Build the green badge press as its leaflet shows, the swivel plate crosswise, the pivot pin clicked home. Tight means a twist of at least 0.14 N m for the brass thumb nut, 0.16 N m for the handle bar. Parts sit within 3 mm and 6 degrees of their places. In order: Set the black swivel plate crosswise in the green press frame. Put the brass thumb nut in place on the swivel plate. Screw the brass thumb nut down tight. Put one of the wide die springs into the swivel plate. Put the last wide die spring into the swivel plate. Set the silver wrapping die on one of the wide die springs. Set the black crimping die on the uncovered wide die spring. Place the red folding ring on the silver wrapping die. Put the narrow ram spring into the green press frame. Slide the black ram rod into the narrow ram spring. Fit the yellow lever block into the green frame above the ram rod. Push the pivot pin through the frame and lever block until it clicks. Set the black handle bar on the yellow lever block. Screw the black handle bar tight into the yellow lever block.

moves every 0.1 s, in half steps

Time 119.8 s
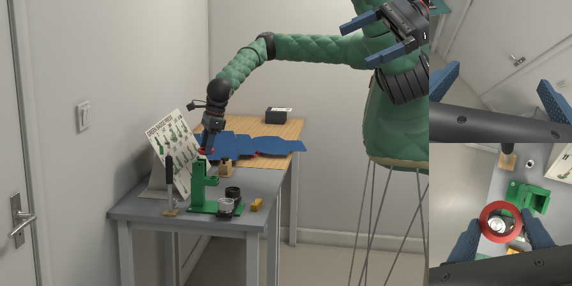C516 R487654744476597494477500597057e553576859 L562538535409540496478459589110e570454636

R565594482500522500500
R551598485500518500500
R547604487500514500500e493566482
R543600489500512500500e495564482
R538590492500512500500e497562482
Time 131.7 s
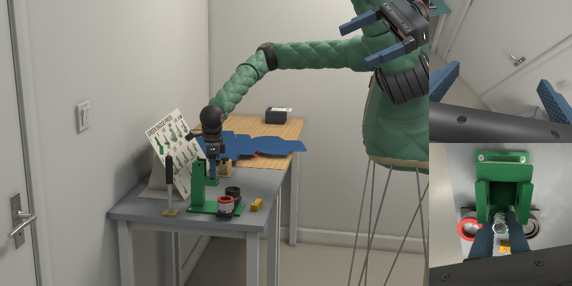C516 R493681756500600500497500600020e554587860 L562538535409540496478459589110e570454636

hold
hold
hold
R504494502
R504478502
R502460502
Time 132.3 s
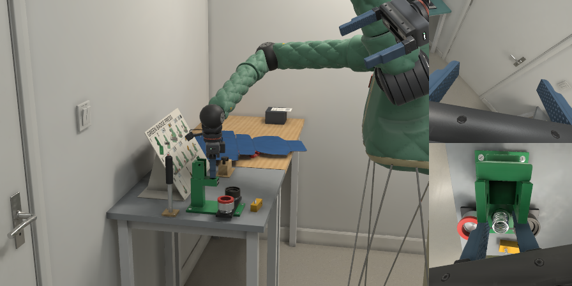C516 R493679757500600500497500600034e555586860 L562538535409540496478459589110e570454636

R503450508500502502500
R503454516500502502510e504476508
R506472538500506504500e517482521
R510492561500510506500e534492538
R514504589503514510500
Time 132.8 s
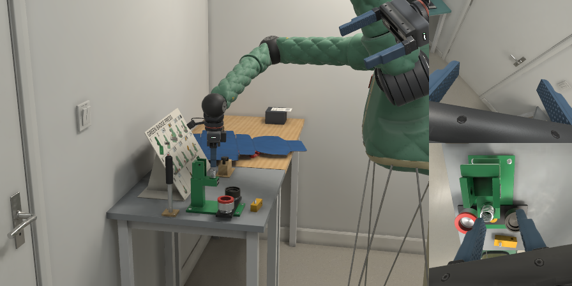C516 R494672764497600500502500600044e560581867 L562538535409540496478459589110e570454636

R517508603503516512500
R517510611503516512500
R517510613503516512500e574500561
R517510609503518512500e572502554
R517510609503518512500e576500553
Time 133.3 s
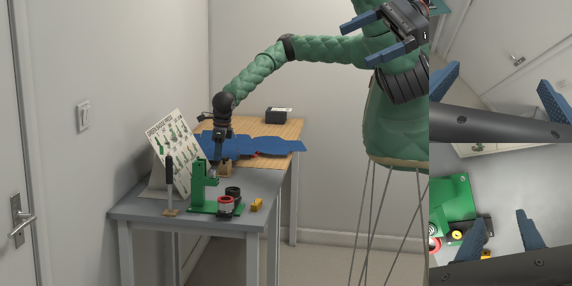C516 R498674791487599504517498599044e579581883 L562538535409540496478459589110e570454636

R517512611503518512500
R515510611503518512500
R517510611503518512500
R517508611503516514500e577502537
R517510609505516514500e570498532
